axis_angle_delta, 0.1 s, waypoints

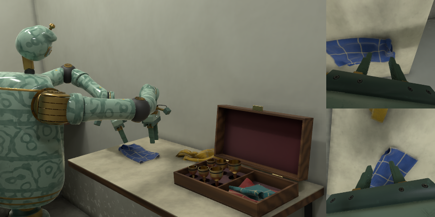R 593 -55 73, 1 -2 -100, -80 -61 0, 44. L 512 76 72, 32 1 -95, 35 93 13, 45. Base. Camera -373 -1504 586, 57 80 -21, 80 -59 -8

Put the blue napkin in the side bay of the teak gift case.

right position: -0.2 1.6 -0.3; rotation: 0.01 0.01 1.00 13.4
left position: -0.6 -1.4 -0.2; rotation: -0.34 -0.28 0.90 6.0
base: 0.0 0.0 0.0
